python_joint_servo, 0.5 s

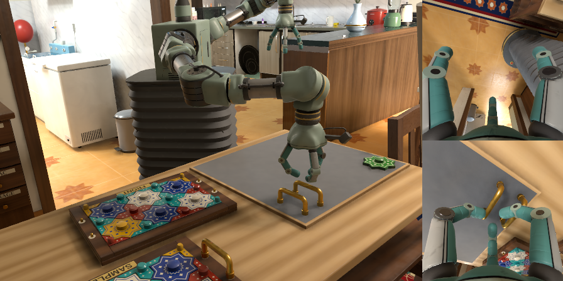R joints 61 68 -54 65 -141 114 -92, 463 -613 76, 0 0 -100, -68 -74 0, 27, tips 0 -22 132, 19 11 133, -19 11 133. L joints 118 50 -95 112 -109 122 -68, 420 243 299, 0 0 -100, 0 -100 0, 142, tips 0 82 147, 71 -41 147, -71 -41 147. Torso joints 340. Base. Camera 395 -1505 507, -18 92 -34, 98 17 -6
right.servo_j([1.070, 1.192, -0.944, 1.128, -2.457, 1.992, -1.614])
right.gripper.move(0.027)
right.move_thumb(0.000, -0.022, 0.132)
right.move_index(0.019, 0.011, 0.133)
right.move_middle(-0.019, 0.011, 0.133)
left.servo_j([2.060, 0.869, -1.652, 1.962, -1.902, 2.130, -1.192])
left.gripper.move(0.142)
left.move_thumb(0.000, 0.082, 0.147)
left.move_index(0.071, -0.041, 0.147)
left.move_middle(-0.071, -0.041, 0.147)
torso.move(0.340)
base.move(0.000, 0.000, 0.000)

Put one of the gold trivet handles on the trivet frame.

right.servo_j([1.003, 1.160, -0.926, 1.068, -2.424, 1.896, -1.599])
right.gripper.move(0.016)
right.move_thumb(0.000, -0.016, 0.132)
right.move_index(0.014, 0.007, 0.133)
right.move_middle(-0.013, 0.007, 0.133)
